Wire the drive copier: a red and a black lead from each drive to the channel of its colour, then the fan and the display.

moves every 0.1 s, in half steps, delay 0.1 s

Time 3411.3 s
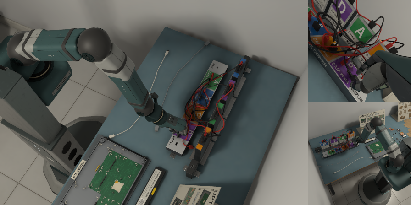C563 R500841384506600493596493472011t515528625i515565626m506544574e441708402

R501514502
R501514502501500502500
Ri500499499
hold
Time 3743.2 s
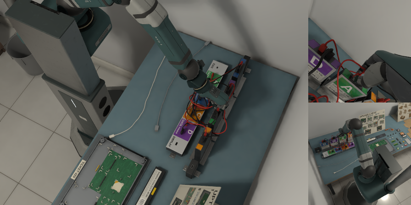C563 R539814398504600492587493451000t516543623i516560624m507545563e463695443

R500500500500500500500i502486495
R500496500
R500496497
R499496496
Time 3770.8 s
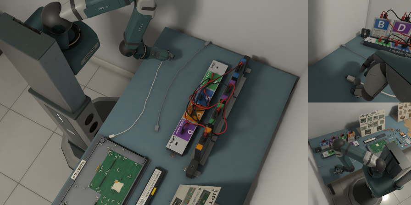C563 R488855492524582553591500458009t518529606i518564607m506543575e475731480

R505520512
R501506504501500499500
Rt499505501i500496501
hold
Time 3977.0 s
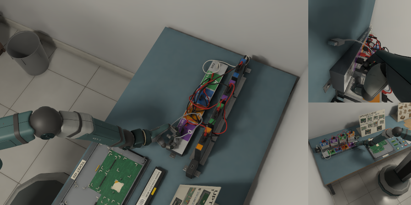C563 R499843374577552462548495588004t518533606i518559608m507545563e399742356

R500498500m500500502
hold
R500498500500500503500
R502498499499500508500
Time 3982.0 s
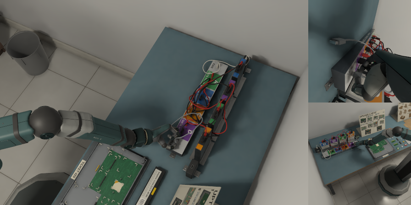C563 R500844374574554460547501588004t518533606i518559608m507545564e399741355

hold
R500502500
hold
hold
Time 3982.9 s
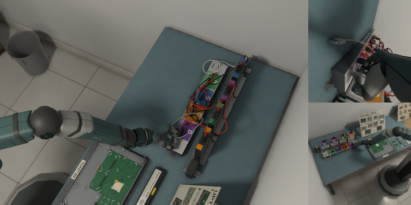C563 R500844374574554460547501588004t517533606i518559608m507545563e398741356

R497500502t501506498i501494497
R498502501t501507497i501493496
R501502502499500498500t501504498i501495497
R502502499i501495498
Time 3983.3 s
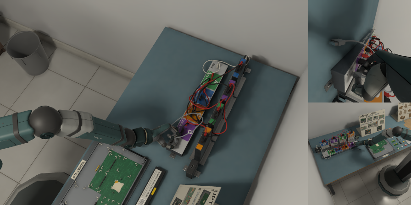C563 R499844374574554461547501588004t517533606i518559608m507545563e398741356

R500502497
Rt502505498i501494497
R500502497t501506498i501493497
Rt501507497i501492496
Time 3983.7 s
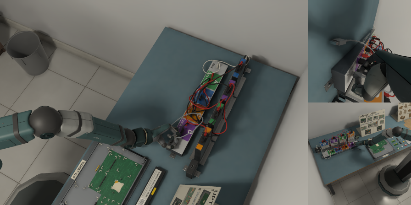C563 R499844374574554460547501589004t517533606i518559608m507545563e398741356

hold
Rt502508497
R500500500
R500496500
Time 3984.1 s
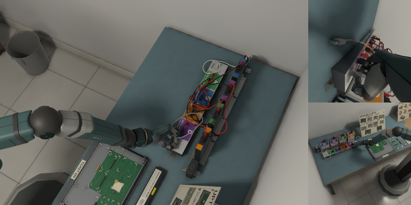C563 R499844374574554460547501588004t517533606i518559608m507545563e398741356

R500494500
R500494500t501505498i501494497
Rt500503498i501496498
Rm500500501
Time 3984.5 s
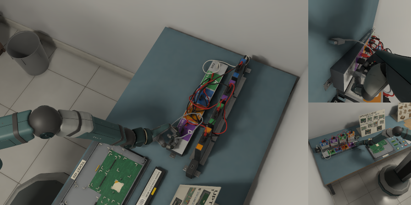C563 R499843374574554460547501588004t518533607i518559608m507545563e398740356

R500498500
hold
hold
hold
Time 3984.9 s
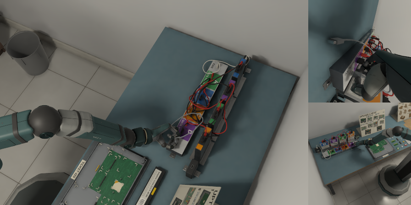C563 R499843374574554460547501588004t518533606i518559608m507545564e398740356

R499498498
hold
hold
R500502500
R500504500
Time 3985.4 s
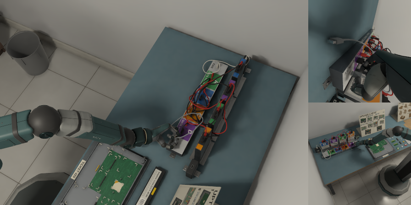C563 R499843374574554460547501588004t518533606i518559608m507545564e398740356

hold
R500502500
hold
hold
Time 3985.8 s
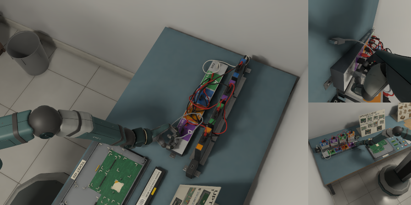C563 R499844374574554460547501588004t518533606i518559608m507545564e398740356

hold
R500500500
R500502500
hold
R500502500
R500502500
R502502499
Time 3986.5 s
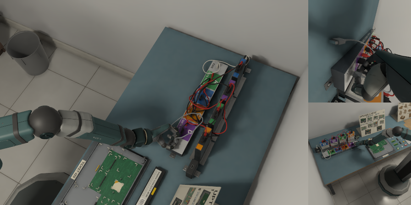C563 R499844374574554460547501588004t518533606i518559608m507545564e398741356

R501502502
hold
R498502501
R497502500
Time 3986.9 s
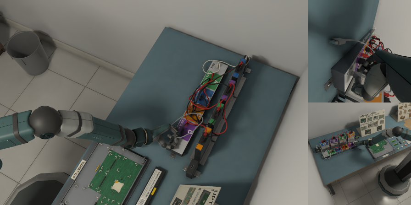C563 R499844374574554460547501588004t517533606i518559608m507545564e398741356

R498502497t501504499i501495498m500500501
Rt501503499
R502502499t501504499
Rt501505498i501494497m500500499
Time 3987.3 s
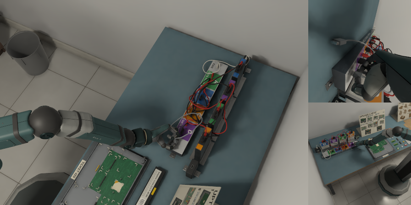C563 R499844374574554460547501588004t518533606i519559608m507545565e398741356

Rt501506498i501493497
Rt501507497m500500498
Ri501492496
Rt501508497
hold
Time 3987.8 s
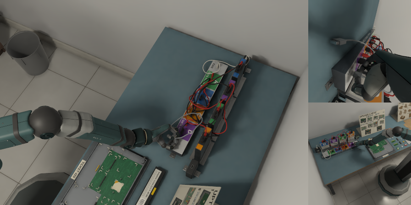C563 R499844374574554460547501588004t518533606i518559608m507545563e398741356

hold
R500500500
R500496500
R500494500t501506497
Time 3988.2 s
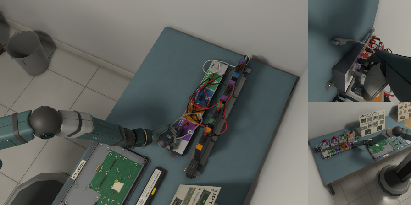C563 R499844374574554460547501588004t518533606i518559608m507545563e398741356

R500494500t501504498i501495498
R500496500i501496498m500500501
hold
Rm500500502
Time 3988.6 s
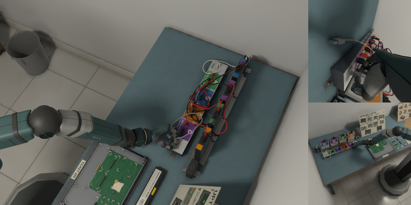C563 R499843374574554460547501588004t518533606i518559608m507545563e398740356

Rt500504499
R500498500
R503496500
R503496500
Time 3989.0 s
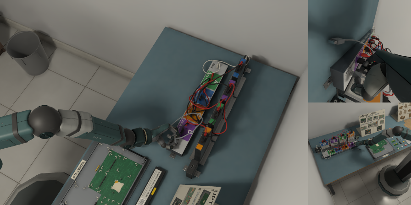C563 R499843374574554460547501588004t518533607i518559608m507545565e398740356

hold
hold
R502500499
R502502499
R500504500
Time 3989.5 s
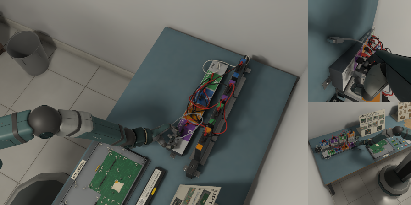C563 R500843373574554460547501588004t518533607i518559608m507545565e398740355

hold
hold
R500500500
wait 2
R500496500502500496500
R498494501501500492500
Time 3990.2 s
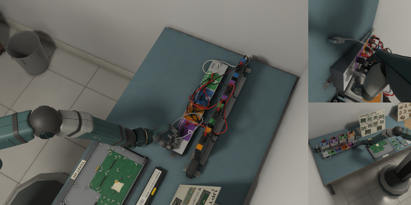C563 R500843374575554460547500588004t518533607i518559608m507545565e398740356

R498496501501500492500
R498500501502500493500
R500502500
hold
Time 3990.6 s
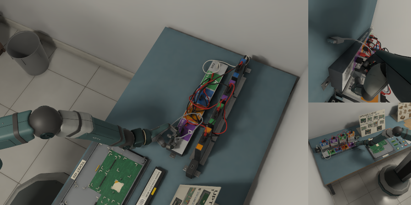C563 R499843374577550461547497588004t518533607i518559608m507545565e399741356

R500502500499500498500
hold
R500502500
hold
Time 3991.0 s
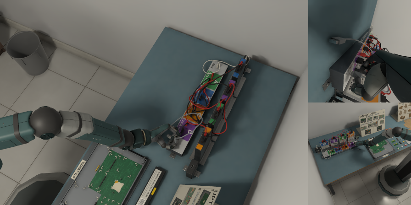C563 R500843374578549461546497589004t518533607i518559608m507545565e399742356

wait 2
R500502500
hold
R499504498
hold
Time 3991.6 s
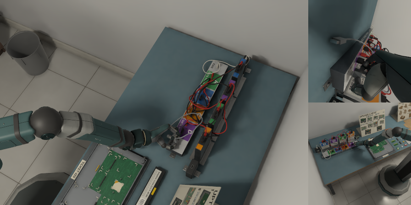C563 R500843374578549461546497589004t518533607i518559608m507545565e399742356

R500502500
R501502502
R501502502
hold
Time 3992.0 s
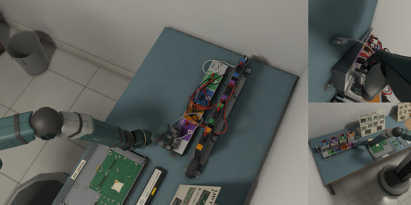C563 R500844374578549461546497589004t518533607i518559608m507545565e399743356

R498502501
R497502500
Rt500505497
R500502497i501495498
